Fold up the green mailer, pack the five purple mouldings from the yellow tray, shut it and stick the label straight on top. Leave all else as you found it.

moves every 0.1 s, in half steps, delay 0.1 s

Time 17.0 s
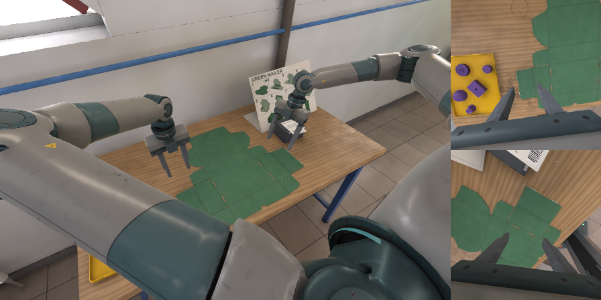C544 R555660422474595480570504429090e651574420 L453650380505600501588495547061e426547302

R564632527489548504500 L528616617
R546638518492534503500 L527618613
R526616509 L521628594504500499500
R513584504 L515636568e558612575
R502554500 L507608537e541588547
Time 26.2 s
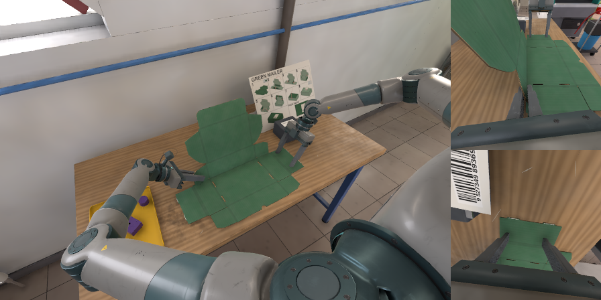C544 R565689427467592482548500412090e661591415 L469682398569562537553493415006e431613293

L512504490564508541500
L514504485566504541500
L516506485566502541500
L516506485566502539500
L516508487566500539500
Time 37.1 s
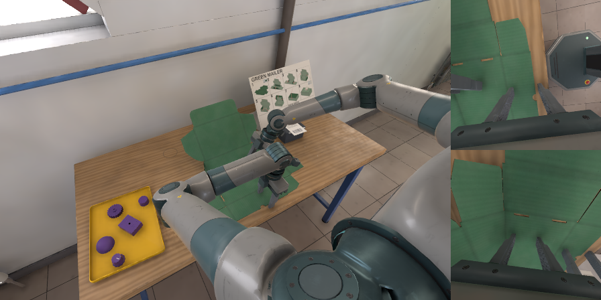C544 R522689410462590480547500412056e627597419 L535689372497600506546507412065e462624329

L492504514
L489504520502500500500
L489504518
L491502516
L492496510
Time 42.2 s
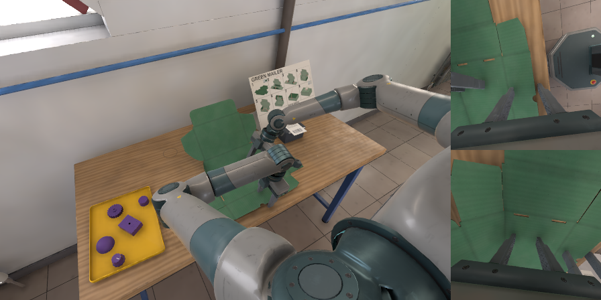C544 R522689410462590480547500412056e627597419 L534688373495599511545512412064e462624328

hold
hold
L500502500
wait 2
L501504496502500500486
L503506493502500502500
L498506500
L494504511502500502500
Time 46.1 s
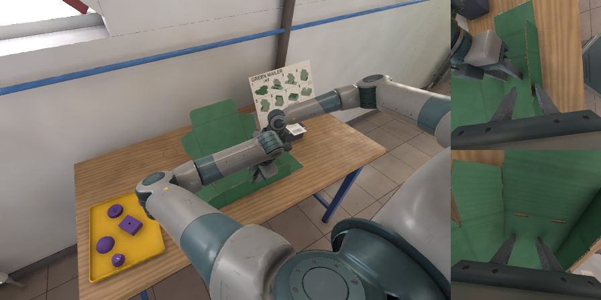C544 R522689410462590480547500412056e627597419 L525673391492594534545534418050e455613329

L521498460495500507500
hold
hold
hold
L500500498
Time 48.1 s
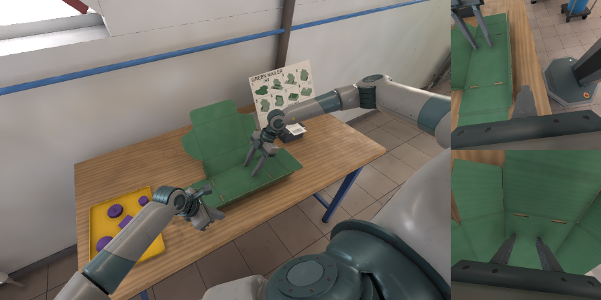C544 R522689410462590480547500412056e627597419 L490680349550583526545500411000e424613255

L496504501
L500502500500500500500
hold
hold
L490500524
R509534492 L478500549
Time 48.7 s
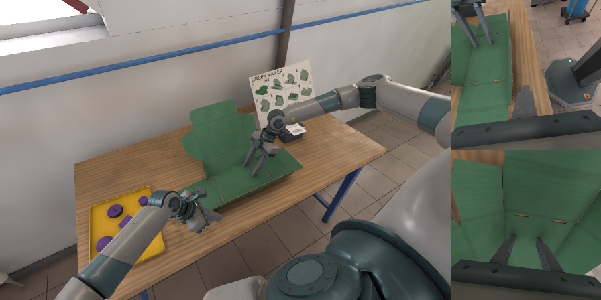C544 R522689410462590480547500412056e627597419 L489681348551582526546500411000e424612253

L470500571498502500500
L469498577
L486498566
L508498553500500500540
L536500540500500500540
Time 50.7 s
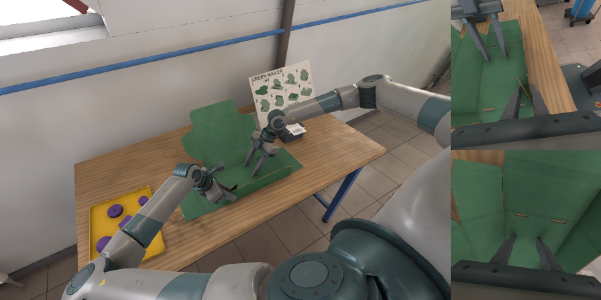C544 R522689410462590480547500412056e627597419 L501682374551582526545500411037e432623279

L452492470
L453492466500500500519
L453492468
L456486471
L457462475e478462471
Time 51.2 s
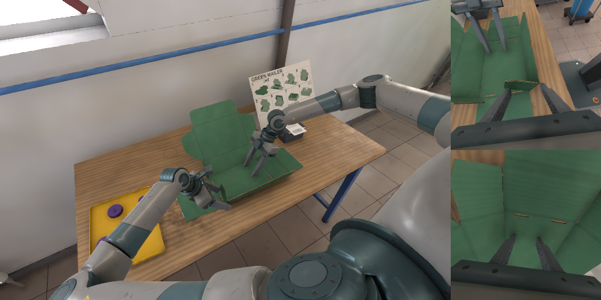C544 R522689410462590480547500412056e627597419 L492680368551582526545500411080e429620272

L454442480498496500480
L450450491488476502500
L443476502476450504500
L439502511469430506500
L437514514463420509500
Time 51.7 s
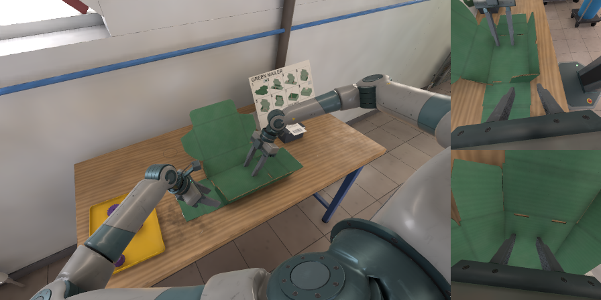C544 R522689410462590480547500412056e627597419 L482673365546584527558495419060e425612266

L437518514463416509500
L435516514463414509500
L435518514463414509500
L435518512461414509500
L437518510461416509500
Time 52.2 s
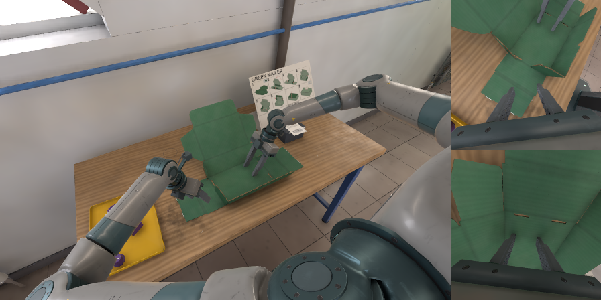C544 R522689410462590480547500412056e627597419 L469677368526593525593483466060e425611269

L439516509461416509500
L440518507461416511500
L442520507463418511500
L450542505469430510500e518512554
L462562503477446506500e520520541
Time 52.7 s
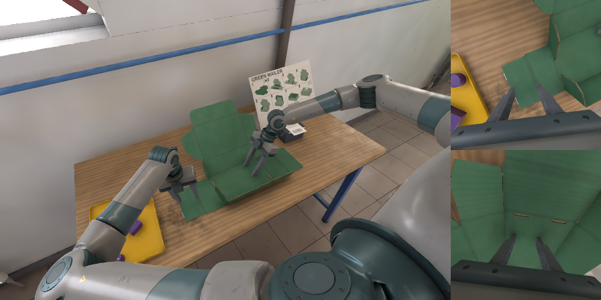C544 R522689410462590480547500412056e627597419 L457680369510599510596488526060e427613280

L478556500485466505500
L488534500
hold
hold
hold
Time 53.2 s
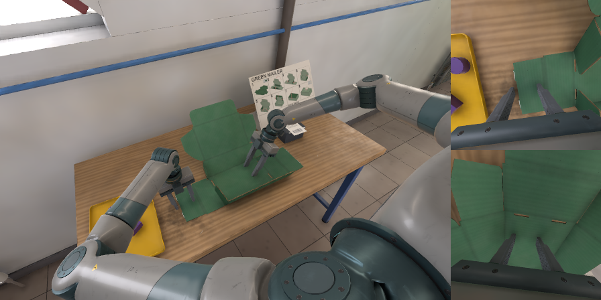C544 R522689410462590480547500412056e627597419 L453688369506600503589493545060e429615285

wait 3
L502500502
hold
hold
L504506501
R509534494 L507512503
R509536494 L509512504
L509508504
L511504506
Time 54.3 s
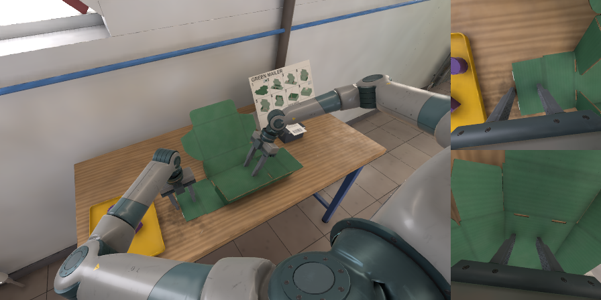C544 R522689410462590480547500412056e627597419 L454690370506600503589493545060e430616286

L513504506
L514504508502500498500
L513504506
L511504506
L511502506
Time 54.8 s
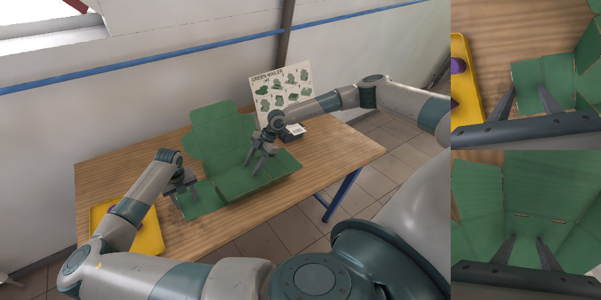C544 R522689410462590480547500412056e627597419 L454690370505600503589494545061e430616286

L511496506503500493500
L511488506504500491500
L511476506507500484500
L513464506511500480500
L518452509512500475500
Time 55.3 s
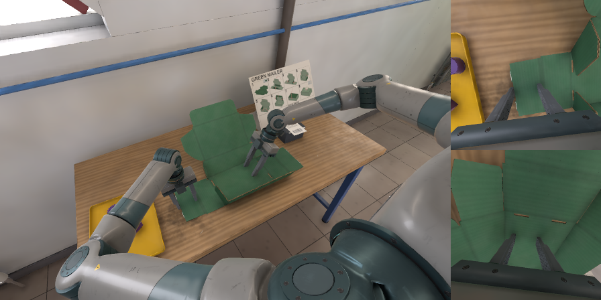C544 R522689410462590480547500412056e627597419 L455689370508600504589491545062e430616286

L525444512514500475500
L533438516512500475500
L540440519510500478500
L538456517
L527476513506502489500
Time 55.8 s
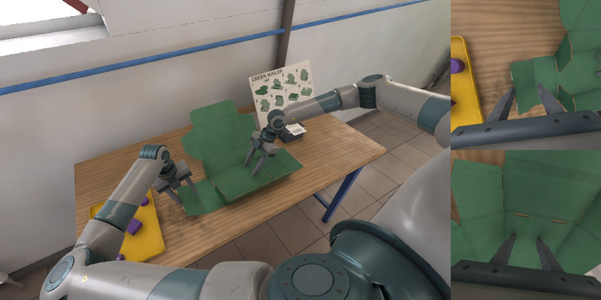C544 R522689410462590480547500412056e627597419 L458678372522597511586476544062e427613281

L514490508
hold
L505498503
hold
L505498503502500498500
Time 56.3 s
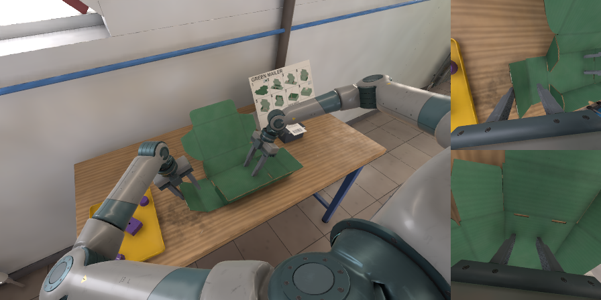C544 R522689410462590480547500412056e627597419 L461675373526596513585471543061e427613281

L503494504507500484500
L503486504515500471500
L505476505521500460500
L509462506524500455500
L521446512519500462500
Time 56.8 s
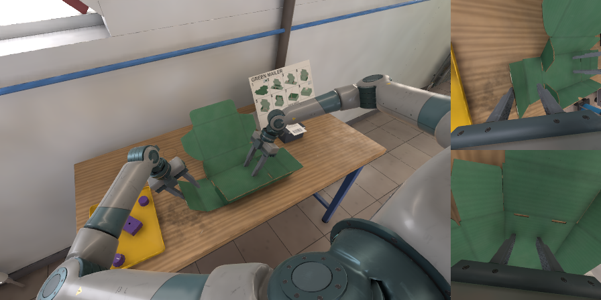C544 R522689410462590480547500412056e627597419 L461673373540590520580455540060e427614277

L532432519513500471500
L545428526504500491500
L556434530496500509500e497474549
L567442534490500522500
L572450538485500529500
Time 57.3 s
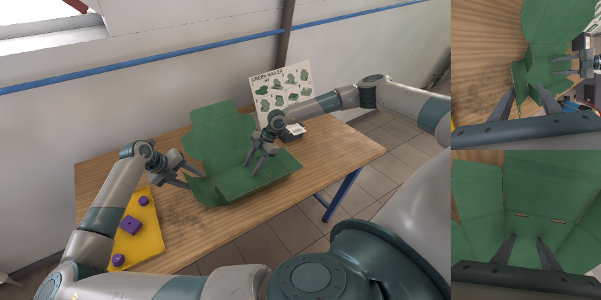C544 R522689410462590480547500412056e627597419 L468660377549583525574445537060e426614276

L574460537485500531500
L570470536485500531500
L563480531487500529500
L547488524488500523500
L509498506495500507500
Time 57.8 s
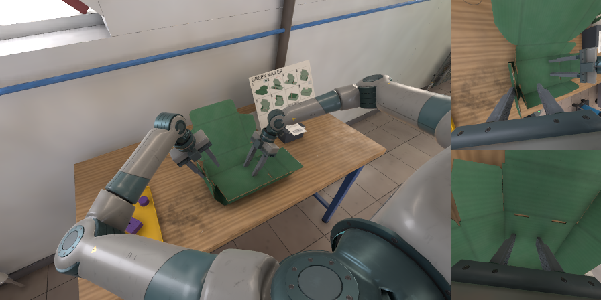C544 R522689410462590480547500412056e627597419 L482654384531594516584465542060e429608294

L469508485504500491500
L440520470509500480500
L431522466512500477500
L440492472509506484500
L454460484507516495540
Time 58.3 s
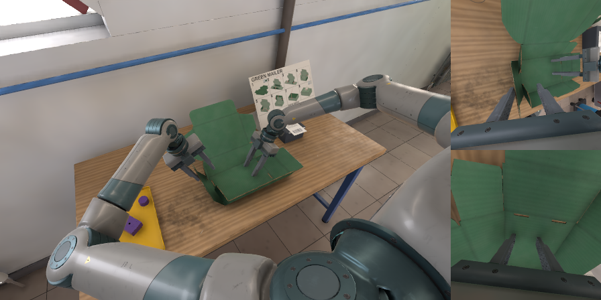C544 R522689410462590480547500412056e627597419 L475656381537591518581459541060e428609290

L473450497507538507540
L491466506509560515540
L504488511510574519524
L510500519510582521500
L512506520510584521500
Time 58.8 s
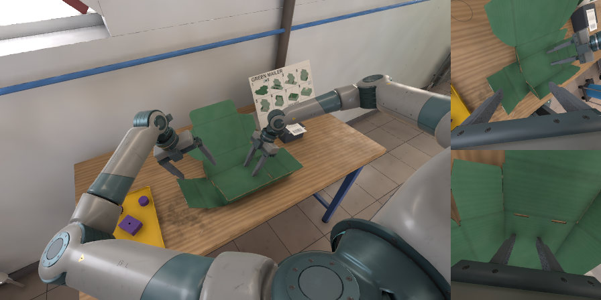C544 R522689410462590480547500412056e627597419 L471650380537592512592461510124e426605290

L513508524510584523500
L513508524510584523500
L513510524510584523500e524478567
L511510524510586523500
L511512524510586523500
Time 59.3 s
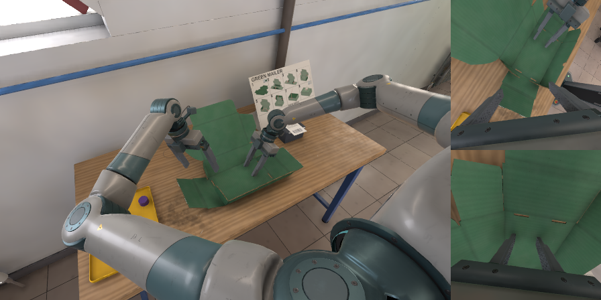C544 R522689410462590480547500412056e627597419 L473651385527596500586476455124e431602304

L511512524510586523500
L512520522510580521500
L521546527509560515500
L529572527506538509500
L526566522
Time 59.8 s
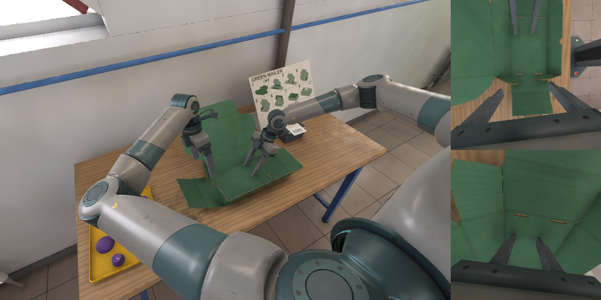C544 R522689410462590480547500412056e627597419 L476656389512599496553490416124e435600314

L517542513
hold
hold
hold
hold
L498516500
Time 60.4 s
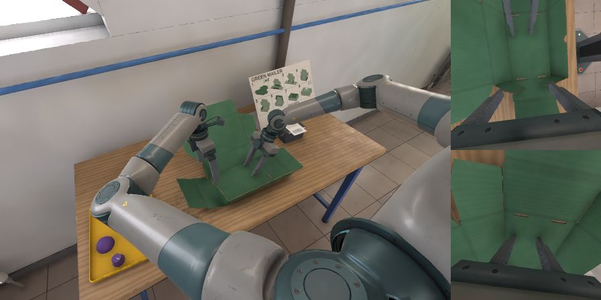C544 R522689410462590480547500412056e627597419 L479663391511599496549491413124e439604316

L500532498498500500500
L509534480498498500500
L520524464500498500500
L527516450504500501500
L531522448507502503493
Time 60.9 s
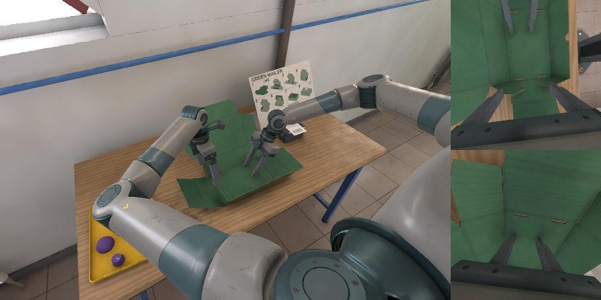C544 R522689410462590480547500412056e627597419 L479667390510599496550492414124e439606315

L525522461
R509532494 L514518479
R506506497500500498500 L508518497500502500500
R508476497500500500460e511478506 L505520505502504502478
R530440495501500504460 L508524511505506503500e505506505
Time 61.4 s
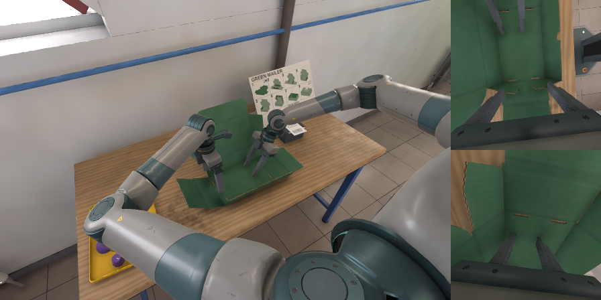C544 R522689410462590480547500412056e627597419 L483669383508600501550497413116e436608309

R553404488501502508460 L512520510505506503482
R580390483499502508485 L518524509502508502500
R597396472500504510500 L520518507500506500495
R611418463498504511500 L515526505
R618438454498504511500 L509530502
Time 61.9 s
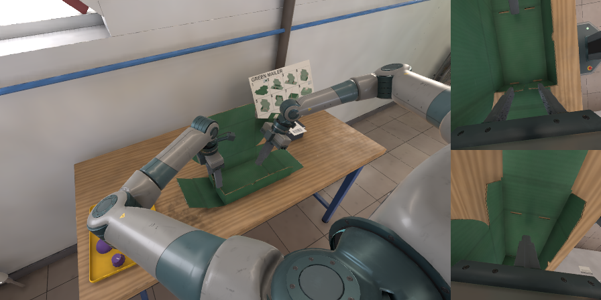C544 R532674408458589481546503411000e642587420 L485671385506600503546500411065e437609310

R624460445498502509500 L504532499500502498500
R624478443498502509500
R612516447498502511500e625504449
R592556457498504511500
R559596469498504511500
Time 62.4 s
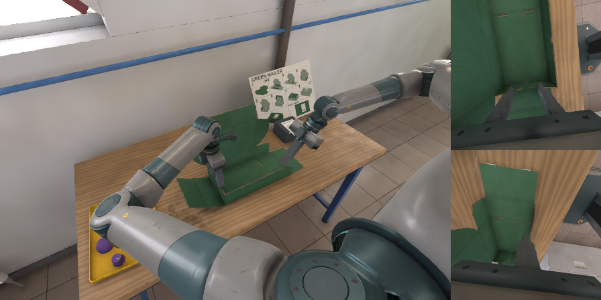C544 R556665399451585482543506410000e670584413 L486671386506600504545501411063e438609311

R531616482498504511500
R511592492
R504556497
hold
hold
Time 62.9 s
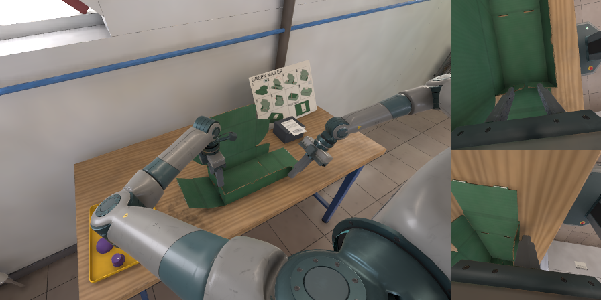C544 R564683395445582482541507409000e678593407 L486671386506600504545501411063e438609311

hold
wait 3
R496498499
hold
hold
R496500501
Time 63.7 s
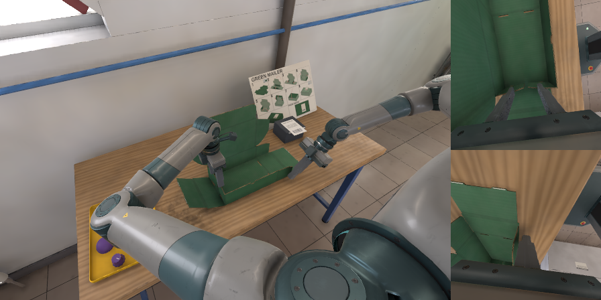C544 R564683395445582482540507409000e678593407 L486671386507600504545501411063e438609311

hold
hold
hold
hold
R491500526496498499500
R480500555493496497500 L497530492
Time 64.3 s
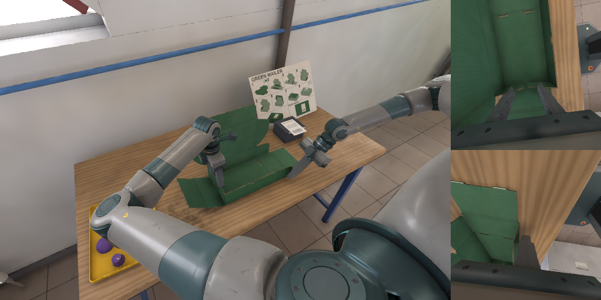C544 R564683395445582482540507409000e677593407 L486671386507600504545501411063e438609311

R462500572491494496500 L496530491
R444498569491492496500e427500534
R422498553491492494500e409506537 L494530489
R407498535491492494500e395510538 L494530487
R402498510491494494500e394510534
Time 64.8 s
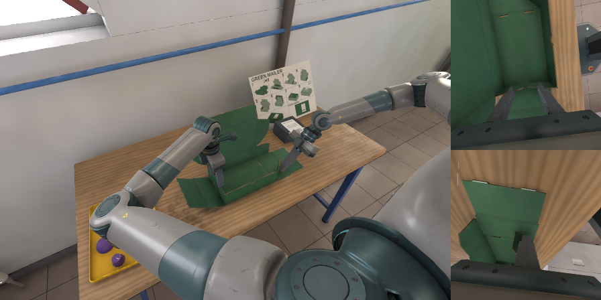C544 R555684407449582474545500411000e668593412 L486672386507600505545501411063e438609311

R410498486491494496500
R422498464491494496500
R435498445493494497500
R453498433
R469500429
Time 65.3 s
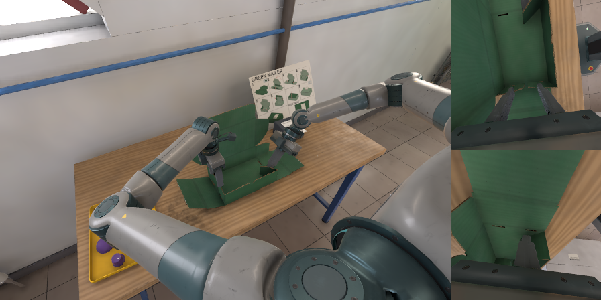C544 R539684403453582467549493413000e650595417 L486671386507600505545501411063e437609310

R483500442
R493500465
R499500504
R505500540
R516500562
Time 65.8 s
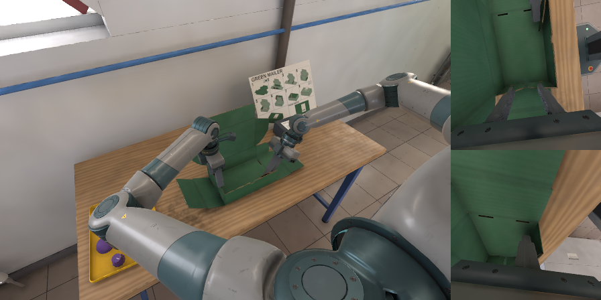C544 R536684395453582467549493413000e646595418 L486671386507600504545501411063e437609310

R528498566502502502500
R541500556504504501500
R549500544507506503500e549490491
R556500530507506503500e555484490
R560498528509506504500e563484486
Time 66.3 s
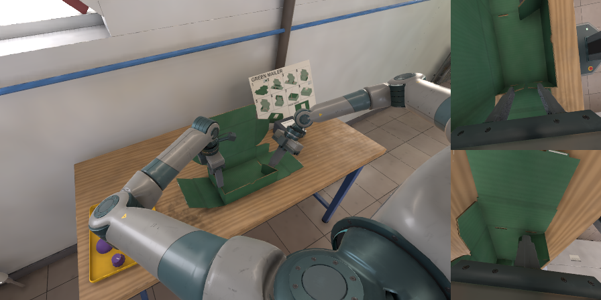C544 R543684406451582469547495412000e652595417 L486671386507600504545501411063e437609310

R559498556516512507500
R553496590522516510500
R542496606522518510500
R529496604520516509500
R519498594516514507500
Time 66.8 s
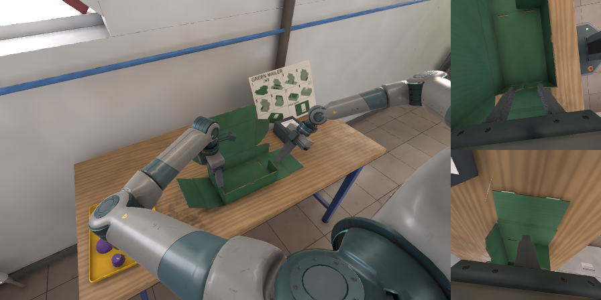C544 R554683421444581483540508409000e665592413 L486672386507600504545501411063e437609310

R512500589516512507500
R498500588516512507500
R483500586516512507500
R469498585515512505500e469508510
R460498583513510506500e458508514
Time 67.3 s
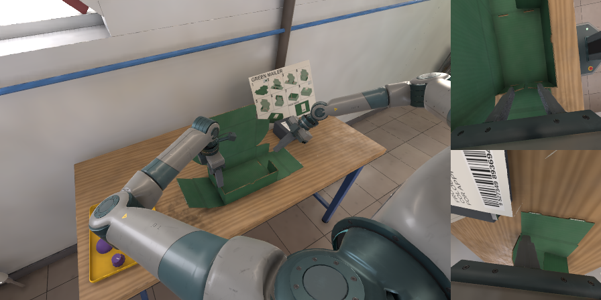C544 R555683438439579496531519407000e667593412 L486672386507600504545501411063e437609310

R436500563511508504500
R417500536
R434500475
R473502422
R504502391504502501500
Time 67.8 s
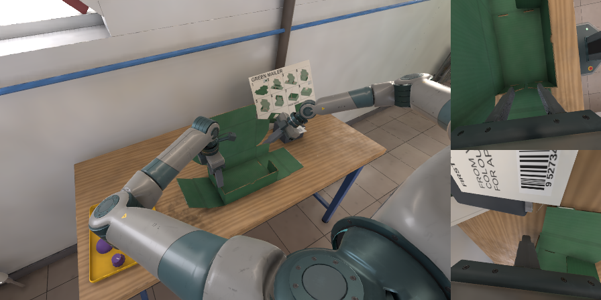C544 R543683446438578503527525407000e657595415 L486672386507600504545501411063e437609310

R512500388
R491500394503502504500
R469500400502502502500
R448500416502504502500e477540496
R433498435e458540502
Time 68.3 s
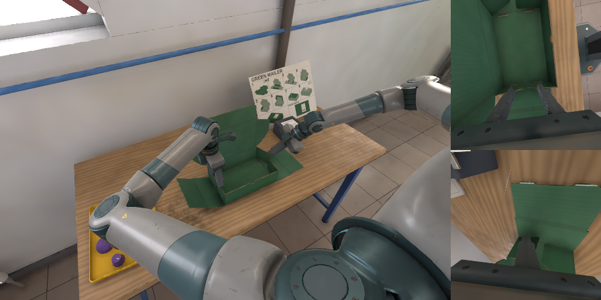C544 R542684425437577506525528407000e662597413 L486672386507600504545501411063e437609310

R423498459502502502500e442534507
R417498479e430532509
R419500503e427516513
R426500518e429510513
R445498522e445500512
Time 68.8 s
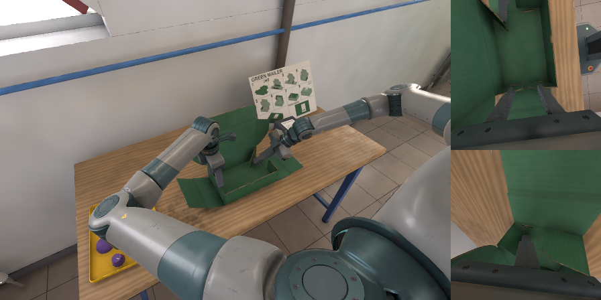C544 R528684419436577507524529407000e652603414 L486672386507600504545501411063e437609310

Re467500506
R503498495
R537500479
R561500477
R570500483e565490488
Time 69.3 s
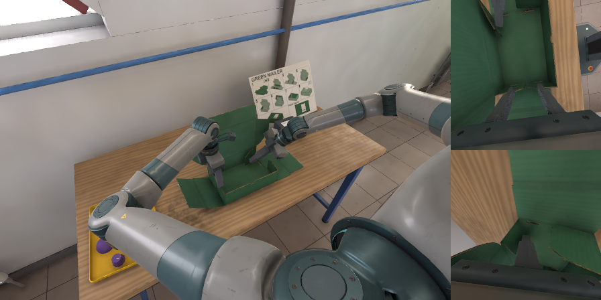C544 R526684420436577507524529407000e647604415 L486672386507600504545501411063e437609310

R569498498
R563500511
R558500526498498498500
R553500535497494496500
R551498531506474491500
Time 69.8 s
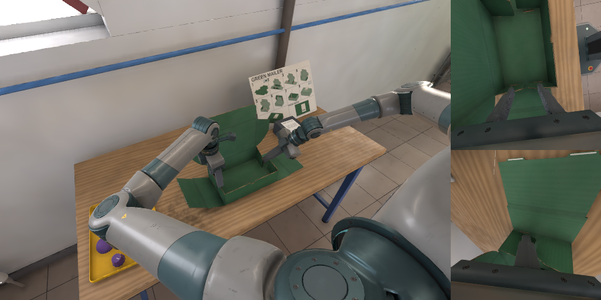C544 R539684421436577507524529407000e660601413 L486672386507600504545501411063e437609310

R548498520515452483500e489412527
R549494511522432478500e475408529
R548494507526424475500e470418526
R550494505528418475500e471438520
R552494505529414472540e472454515
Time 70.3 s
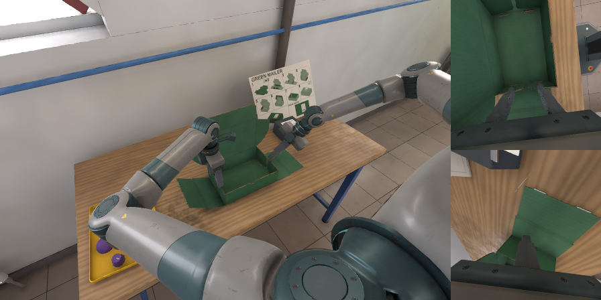C544 R549683425445584495558534426000e659586417 L486672386507600504545501411063e437609310

R554494506529412472540
R556494508529412470540
R558498508529412470522
R559498510529410470500
R559502511531410470500e467472510
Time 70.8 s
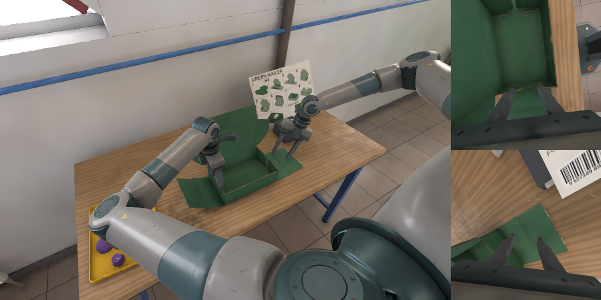C544 R560682426468594487593529479061e655579419 L486672386507600504545501411063e437609310

R557502514531410472500e463466511
R553516513528418475500e467478508
R545534512524430477500e465494508
R534540508517450483500
R519532505
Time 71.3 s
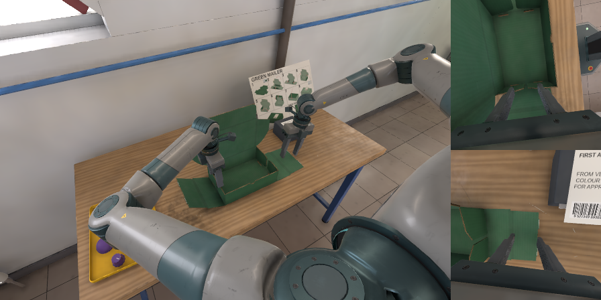C544 R571685429490599494592512537061e649574420 L486672386507600504545501411063e437609310

hold
R500502500502496498500
hold
hold
R498500500
R496508499502502500500
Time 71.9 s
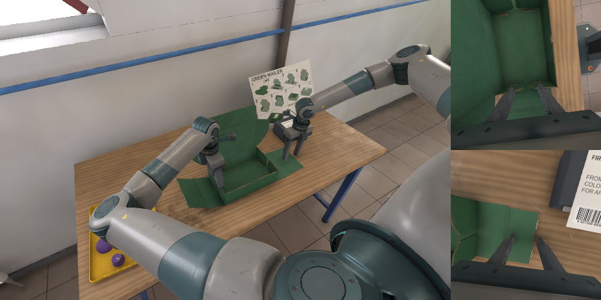C544 R573688429494600496589507545061e647575421 L486672386507600504545501411063e437610310

R493514497 L500532490
R493514495
R491508496
R491502494 L501532492
R488502492
